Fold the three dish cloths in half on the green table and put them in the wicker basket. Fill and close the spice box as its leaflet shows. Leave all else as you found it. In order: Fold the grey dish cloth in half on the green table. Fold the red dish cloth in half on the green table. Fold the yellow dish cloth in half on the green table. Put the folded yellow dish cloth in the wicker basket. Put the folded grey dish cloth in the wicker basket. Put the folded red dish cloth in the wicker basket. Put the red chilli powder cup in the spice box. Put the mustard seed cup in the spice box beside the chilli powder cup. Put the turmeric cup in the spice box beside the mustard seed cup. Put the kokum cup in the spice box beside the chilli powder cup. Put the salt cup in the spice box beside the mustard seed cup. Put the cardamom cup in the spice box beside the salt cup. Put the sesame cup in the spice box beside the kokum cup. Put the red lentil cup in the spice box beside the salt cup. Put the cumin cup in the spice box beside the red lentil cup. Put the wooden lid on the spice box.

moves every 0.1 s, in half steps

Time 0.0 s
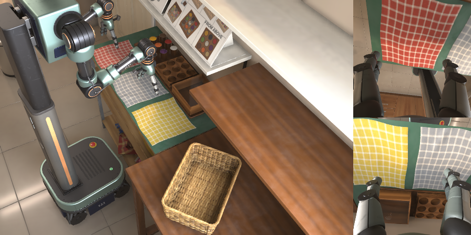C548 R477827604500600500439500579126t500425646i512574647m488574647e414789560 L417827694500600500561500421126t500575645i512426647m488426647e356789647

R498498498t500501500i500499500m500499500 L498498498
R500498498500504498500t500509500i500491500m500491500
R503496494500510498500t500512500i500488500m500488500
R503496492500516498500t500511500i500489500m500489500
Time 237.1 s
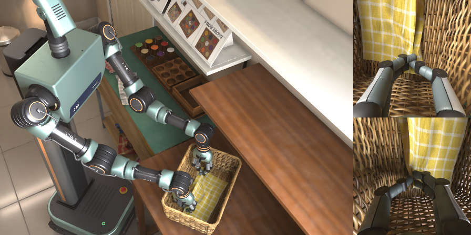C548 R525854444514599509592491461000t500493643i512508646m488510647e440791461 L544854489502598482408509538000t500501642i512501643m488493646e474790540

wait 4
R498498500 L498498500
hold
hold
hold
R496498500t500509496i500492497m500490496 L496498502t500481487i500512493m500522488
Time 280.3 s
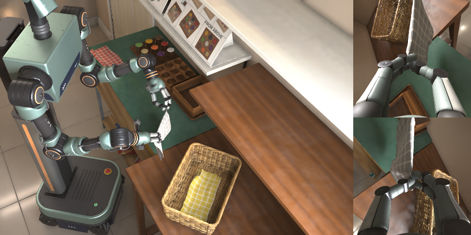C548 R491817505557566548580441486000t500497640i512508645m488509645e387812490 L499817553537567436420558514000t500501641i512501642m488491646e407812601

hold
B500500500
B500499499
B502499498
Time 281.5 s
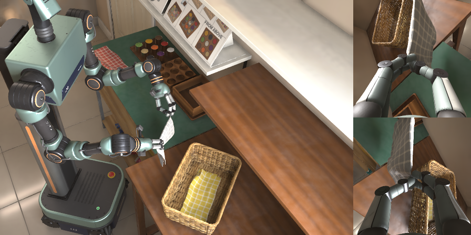C548 R495817496559566545579441483000t500497640i512508645m488509645e390812485 L505817543535566434421559518000t500501641i512501642m488491646e414812595

B508496493
B509495492
B509495492
B509495492
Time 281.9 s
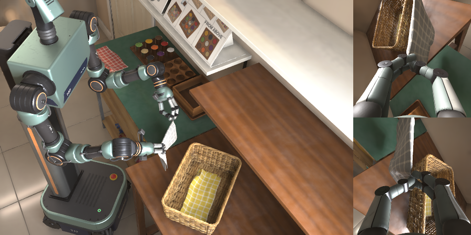C548 R497817490561566544579441481000t500497640i512508645m488509645e392812482 L508817537533566433421559519000t500501641i512501642m488491646e419812591

B509495491
B510495491
B510495491
B510495491
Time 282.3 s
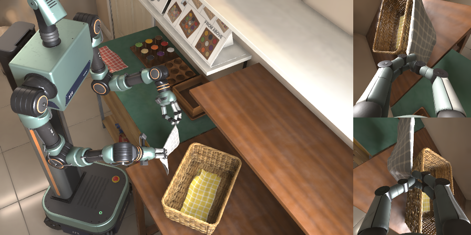C548 R498817485561566543578441479000t500497640i512508645m488509645e394812479 L511817531532566432422559521000t500501641i512501642m488491646e423812587

B509495491
B509495492
B509495492
B509495492
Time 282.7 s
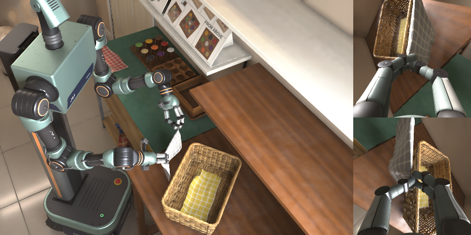C548 R500817478563566541577441477000t500497640i512508645m488509645e395812475 L514817524530566431422559523000t500501641i512501642m488491646e428812583

B508496492
B508496493
B507496493
B507496494
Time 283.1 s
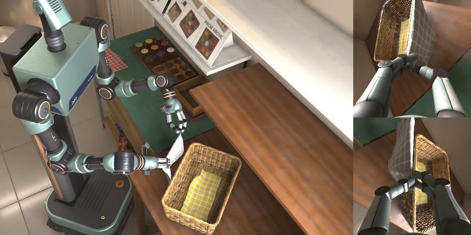C548 R502817472564566539577441475000t500497640i512508645m488509645e397812472 L517817518528567431423559525000t500501641i512501642m488491646e431812579

B506497494
B505497495
B504498496
B504498497
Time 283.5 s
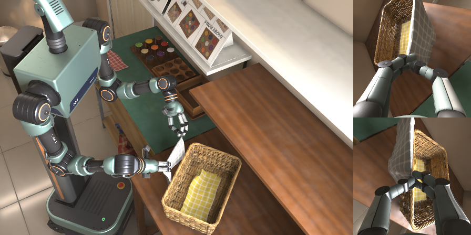C548 R503817468564566538577441474000t500497640i512508645m488508645e397812470 L518817514527567430423559526000t500501641i512501642m488491646e434812577

B504498497
B503499498
B502499498
hold
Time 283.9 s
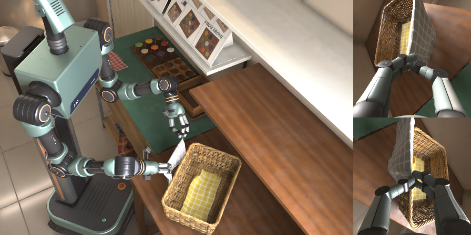C548 R503817467564566538576441473000t500497640i512508645m488508645e398812469 L519817512526567430424559527000t500501641i512501642m488491646e435812575

hold
hold
hold
hold
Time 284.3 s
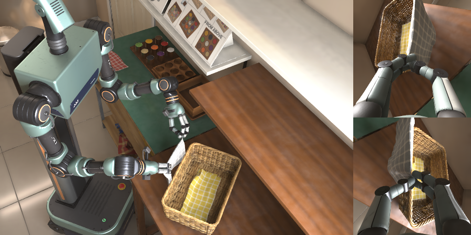C548 R503817467564566538576441473000t500497640i512508645m488508645e398812469 L519817512526566430424559527000t500501641i512501642m488491646e435812575

hold
hold
hold
hold
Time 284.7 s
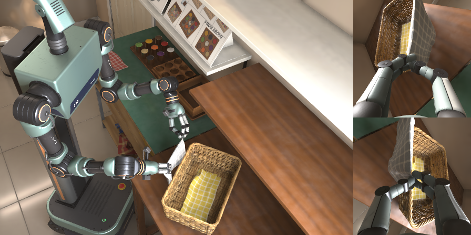C548 R503817467564566538576441473000t500497640i512508645m488508645e398812469 L519817512526566430424559527000t500501641i512501642m488491646e435812575

hold
hold
hold
hold
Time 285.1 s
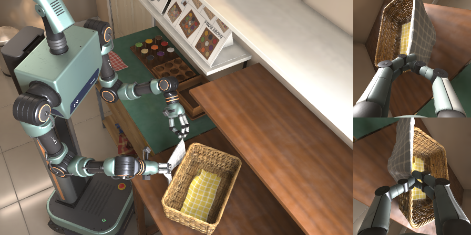C548 R503817467564566538576441473000t500497640i512508645m488508645e398812469 L519817512526566430424559527000t500501641i512501642m488491646e435812575

hold
hold
hold
hold
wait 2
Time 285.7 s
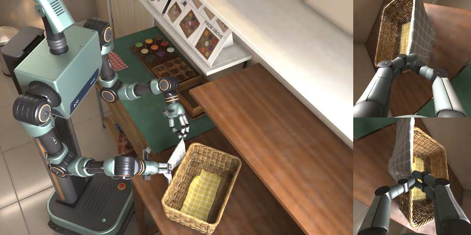C548 R503817467564566538576441473000t500497640i512508645m488508645e398812469 L519817512526566430424559527000t500501641i512501642m488491646e435812575

hold
hold
hold
B502495492
B504487481
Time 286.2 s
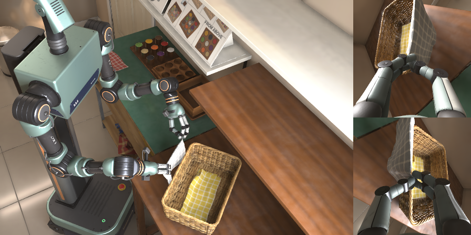C548 R502817464565567536576441472000t500497640i512508645m488508645e397812468 L519817509525566429424559528000t500501641i512501642m488491646e436812574

B505482475
B503487483
hold
hold
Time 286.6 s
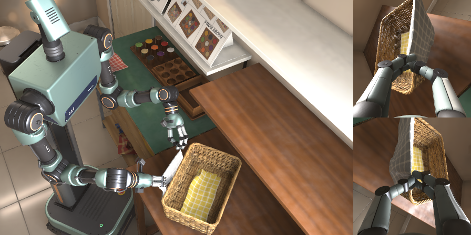C548 R498818452567566535575441468000t500497640i512508645m488508645e394812463 L517817496522567429425558532000t500501641i512501642m488491646e437812566

hold
hold
hold
hold
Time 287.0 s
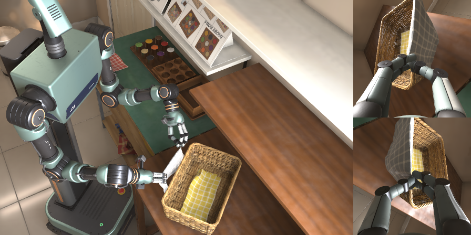C548 R499817455566566534575441469000t500497640i512508645m488508645e394812463 L517817499522566429425559531000t500501641i512501642m488491646e437812567

hold
hold
hold
hold
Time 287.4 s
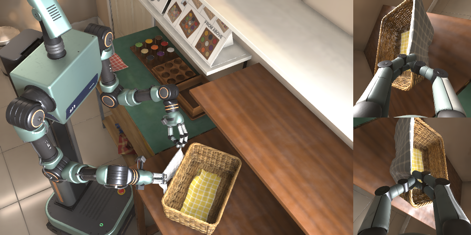C548 R499817455566566534575441469000t500497640i512508645m488508645e394812463 L517817499522566429425559531000t500501641i512501642m488491646e437812567

hold
hold
hold
hold
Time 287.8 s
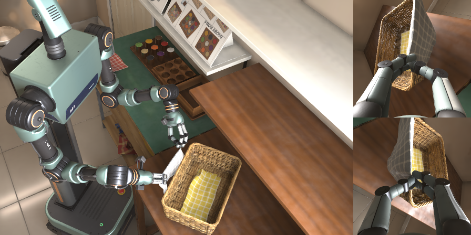C548 R499817454566566534575441469000t500497640i512508645m488508645e394812463 L517817499522567429425559531000t500501641i512501642m488491646e437812567

hold
hold
hold
hold
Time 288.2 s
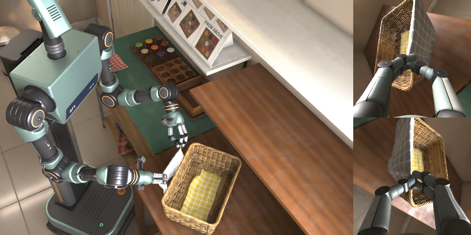C548 R499817455566566534575441469000t500497640i512508645m488508645e394812463 L517817499522566429425559531000t500501641i512501642m488491646e437812567

hold
hold
hold
hold
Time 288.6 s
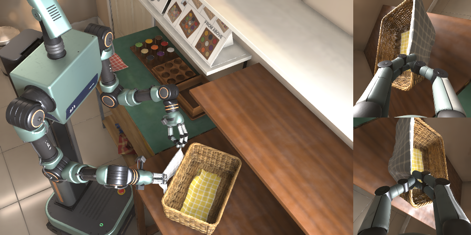C548 R499817455566566534575441469000t500497640i512508645m488508645e394812463 L517817499522566429425559531000t500501641i512501642m488491646e437812567

hold
R498492500498500496500 L498492500498500496500
R498486502497500492500 L498486502495500491500
R498484502497498488500 L498484502493500489500
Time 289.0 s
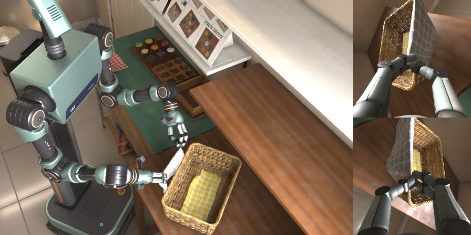C548 R499815455569564533572438470000t500497640i512508645m488508645e393812463 L517815499525564427428562530000t500501641i512501642m488491646e436812567

R498484502495498487500 L498484502493502487500
R498484500495498487500 L498482502493502487500
R500482500496500485500 L500482502493500487500
R500480502496500483500 L500482502494500485500
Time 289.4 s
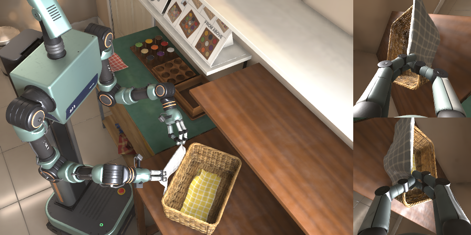C548 R499812455575558532566430473000t500498640i512508645m488508645e390813464 L517812499530558424434570527000t500501641i512501642m488491646e433813569

R498480504496498483500 L500480502494502485500
R500478502494498483500 L500480502492502485500
R500478500494498483500 L500480502492500483500
R502478502496498483500 L502478502492500483500
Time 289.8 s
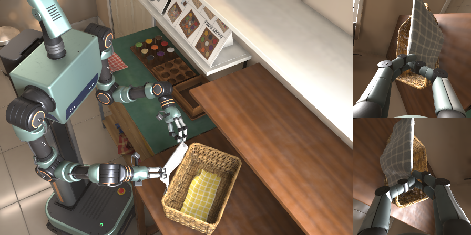C548 R500807455581550531557421477000t500498640i512508645m488509645e386813464 L518807499536549421443579523000t500501641i512501642m488491646e431813572

R502478500494500481500 L502478500492502483500
R504476500492500481500 L504476500490502481500
R506474499492500481500 L506474499490500481500
R510472497492500479500 L510472497492500481500
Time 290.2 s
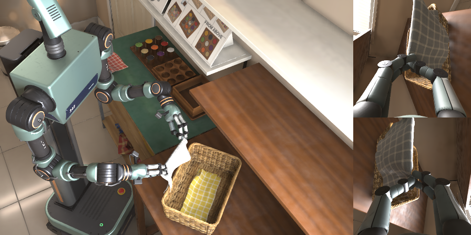C548 R501802455587539529545413482000t500498640i512508645m488509645e384813466 L520802499541539418455587518000t500501641i512501642m488491646e429813575

R515474494492500479500 L515474494492500481500
R519478490492500481500 L519478492492498479500
R523482488494500483500 L523482490492498481500
R532484487494502485500 L532484485494498485500t500480487
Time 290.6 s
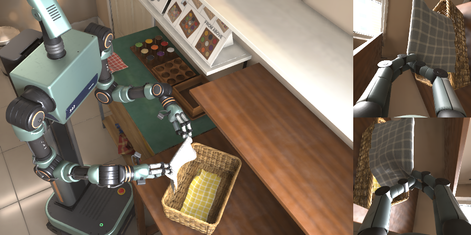C548 R506798452592528527533406487000t500498640i512508645m488509645e385813465 L525798497547528416468594513000t500501641i512501642m488491646e429813574

R542488485495502487500 L542488483495498487500
R546492483497504492500 L546492481499496492500
R548496481496506496500 L548496481501496494500
R548500481496506498500 L547498479500494496500
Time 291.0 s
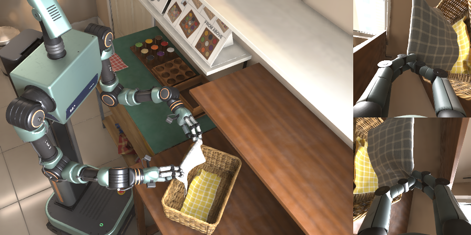C548 R517796448594524523527404489000t500498640i512508645m488509645e393812464 L535797492550524417473596511000t500501641i512501642m488491646e436812569

R546502481496506500500 L546500481500492498500
R546504481498508500500 L546504481502492498500
R546506481498510500500 L546506481502492500500
R546508483498508504500 L544510481504492502500
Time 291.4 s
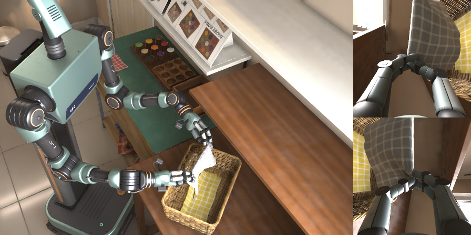C548 R528798444595525517527404489000t500498640i512508645m488509645e402811463 L546798488555525420472596511000t500501641i512501642m488491646e443811563

R546512483499508506500 L544514481504490502500
R544520483501510508500 L544520481506490505500
R542528483501510510500 L542528483507490507500
R538532484501510512500 L538530484507490509500
